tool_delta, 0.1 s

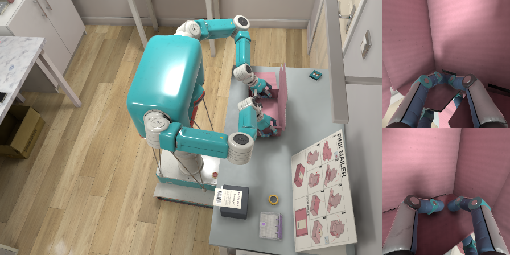R 224 1320 763, 55 82 -15, 53 -48 -70, 15, tips 0 -14 117, 13 0 117, 0 14 118, -13 0 117. L 239 1335 990, 63 77 -12, -66 45 -60, 1, tips 0 6 122, 7 0 123, 0 -8 122, -8 0 122. Base. Camera 2160, -11 85 52, 99 12 0

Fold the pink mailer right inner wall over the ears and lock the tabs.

R501499500500500501485t500504497i486500491m500484490r513503492 L496500506503503499499t501472475i460500451m501539456r539499457 B500500500
